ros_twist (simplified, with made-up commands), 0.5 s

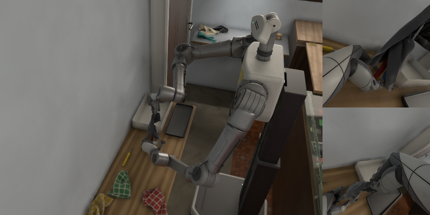R 559 48 262, 0 0 -100, 65 -76 0, 0, tips 17 41 135, 25 53 135, 6 53 137, -11 51 132. L 570 67 39, 0 -90 -43, -100 0 0, 20, tips 14 -26 134, 17 -75 136, 7 -47 80, -11 -44 71. Base. Camera 178 1222 1371, 21 -72 -66, -96 -29 1

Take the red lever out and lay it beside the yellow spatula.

right_twist: {linear: {x: 0.000, y: 0.000, z: 0.000}, angular: {x: 0.00, y: 0.00, z: 0.00}}
right_gripper: {position: 0.000}
right_thumb: {thumb_x: 0.000, thumb_y: 0.000, thumb_z: 0.000}
right_index: {index_x: 0.000, index_y: 0.000, index_z: 0.000}
right_middle: {middle_x: 0.000, middle_y: 0.000, middle_z: 0.000}
right_ring: {ring_x: 0.000, ring_y: 0.000, ring_z: 0.000}
left_twist: {linear: {x: 0.000, y: 0.000, z: 0.000}, angular: {x: 0.00, y: 0.00, z: 0.00}}
left_gripper: {position: 0.007}
left_thumb: {thumb_x: 0.002, thumb_y: -0.016, thumb_z: 0.000}
left_index: {index_x: 0.000, index_y: 0.020, index_z: 0.000}
left_middle: {middle_x: 0.000, middle_y: 0.000, middle_z: 0.000}
left_ring: {ring_x: 0.000, ring_y: 0.000, ring_z: 0.000}
cmd_vel: {linear: {x: 0.000, y: 0.000}, angular: {z: 0.000}}
